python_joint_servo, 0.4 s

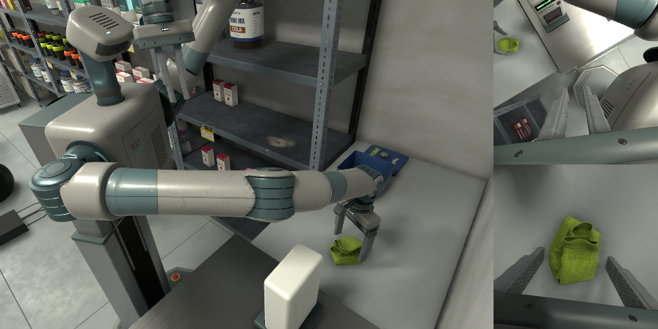R joints 92 -5 -121 51 -68 68 14, 717 56 43, -1 0 -100, -60 80 1, 106. L joints 145 26 -70 127 -38 82 61, 237 27 530, 16 -20 -97, -76 -65 0, 25. Torso joints 768. Base. Camera 578 -616 819, -22 78 -59, 97 23 -5
right.servo_j([1.606, -0.090, -2.109, 0.896, -1.179, 1.183, 0.250])
right.gripper.move(0.106)
left.servo_j([2.529, 0.451, -1.227, 2.212, -0.665, 1.426, 1.071])
left.gripper.move(0.025)
torso.move(0.768)
base.move(0.000, 0.000, 0.000)

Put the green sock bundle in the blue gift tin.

right.servo_j([1.556, -0.103, -2.124, 0.860, -1.202, 1.153, 0.240])
right.gripper.move(0.066)
